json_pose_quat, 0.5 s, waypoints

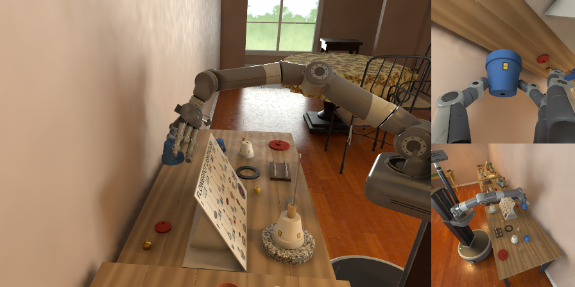R 833 348 213, 27 47 -84, -87 50 0, 58, tips 0 -42 176, 30 102 174, 0 39 178, -30 102 174. Base. Camera 72 1185 759, 50 -75 -43, -83 -56 1
{"arm": {"position": [0.833, 0.348, 0.213], "rotation": [0.247, -0.478, 0.831, 0.143], "gripper": 0.058, "thumb": [0.000, -0.042, 0.176], "index": [0.030, 0.102, 0.174], "middle": [0.000, 0.039, 0.178], "ring": [-0.030, 0.102, 0.174]}, "base": [0.000, 0.000, 0.000]}

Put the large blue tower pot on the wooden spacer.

{"arm": {"position": [0.755, 0.371, 0.361], "rotation": [0.240, -0.362, 0.895, 0.097], "gripper": 0.043, "thumb": [0.000, -0.030, 0.174], "index": [0.030, 0.108, 0.169], "middle": [0.000, 0.021, 0.174], "ring": [-0.030, 0.108, 0.169]}}
